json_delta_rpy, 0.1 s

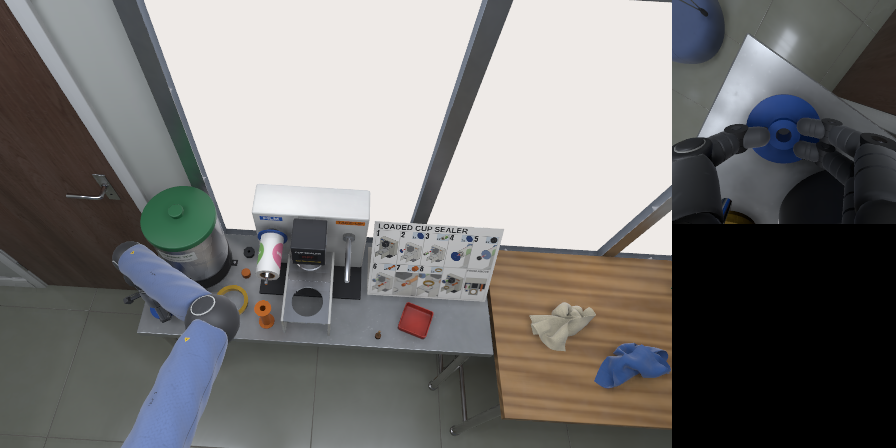R 822 0 3, 0 0 -100, 87 49 0, 29, tips 0 -28 158, 15 24 160, -15 23 160. Base. Camera 289 -586 1550, 50 1 -86, 5 -100 3

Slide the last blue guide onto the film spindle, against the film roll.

{"arm": {"position": {"x": -2.3, "y": 0.7, "z": 5.6}, "rotation": {"roll": 0.3, "pitch": -0.2, "yaw": -0.2}, "grip": 0.09, "index": {"index_x": 0.0, "index_y": -1.4, "index_z": -0.7}}}
